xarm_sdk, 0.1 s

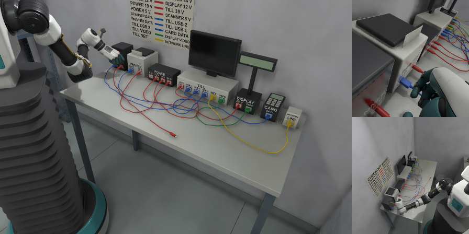R 430 -489 69, 24 -22 -95, -61 -79 3, 14, tips 17 27 107, 18 67 108, 6 44 74, -10 40 66, -22 39 60. Base. Camera -1007 -383 695, 76 -27 -59, -31 -95 3
arm.set_servo_cartesian([430.1, -489.0, 69.5, 178.1, -18.7, -37.3])
arm.set_gripper_position(120)
arm.move_thumb(17.2, 26.7, 106.7)
arm.move_index(17.8, 66.8, 108.0)
arm.move_middle(6.4, 43.6, 74.0)
arm.move_ring(-9.9, 40.0, 65.8)
arm.move_little(-21.7, 39.3, 59.6)
base.move(0.0, 0.0, 0.0)

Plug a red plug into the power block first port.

arm.set_servo_cartesian([416.1, -486.8, 74.3, 174.7, -15.3, -27.8])
arm.set_gripper_position(123)
arm.move_thumb(17.0, 26.6, 106.6)
arm.move_index(17.8, 66.8, 107.9)
arm.move_middle(6.4, 43.5, 73.3)
arm.move_ring(-9.9, 39.9, 65.8)
arm.move_little(-21.3, 39.3, 58.9)
